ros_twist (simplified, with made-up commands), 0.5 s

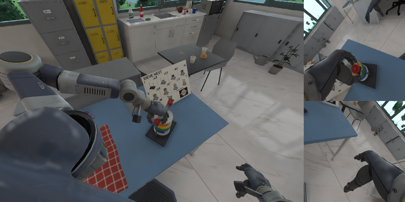R 353 -267 902, 0 1 -100, 100 0 0, 96, tips 15 -12 123, 21 102 125, 4 107 125, -12 107 122, -28 105 102. L 373 167 1020, 0 0 -100, -58 82 0, 42, tips 15 -18 124, 24 -75 125, 7 -75 125, -10 -40 66, -21 -39 60. Base. Head 30 48. Camera 100 40 1511, 58 33 -75, 50 -87 0

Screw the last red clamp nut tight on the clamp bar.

right_twist: {linear: {x: 0.000, y: 0.000, z: 0.000}, angular: {x: 0.00, y: 0.00, z: 0.00}}
right_gripper: {position: 0.096}
right_thumb: {thumb_x: 0.000, thumb_y: 0.000, thumb_z: 0.000}
right_index: {index_x: 0.000, index_y: 0.000, index_z: 0.000}
right_middle: {middle_x: 0.000, middle_y: 0.000, middle_z: 0.000}
right_ring: {ring_x: 0.000, ring_y: 0.000, ring_z: 0.000}
right_little: {little_x: 0.000, little_y: 0.000, little_z: 0.000}
left_twist: {linear: {x: 0.002, y: -0.003, z: -0.001}, angular: {x: 0.00, y: 0.01, z: 1.23}}
left_gripper: {position: 0.043}
left_thumb: {thumb_x: 0.000, thumb_y: 0.000, thumb_z: 0.000}
left_index: {index_x: 0.000, index_y: 0.000, index_z: 0.000}
left_middle: {middle_x: 0.000, middle_y: 0.000, middle_z: 0.000}
left_ring: {ring_x: 0.000, ring_y: 0.000, ring_z: 0.000}
left_little: {little_x: 0.000, little_y: 0.000, little_z: 0.000}
cmd_vel: {linear: {x: 0.000, y: 0.000}, angular: {z: 0.000}}
head: {pan: 0.00, tilt: 0.00}
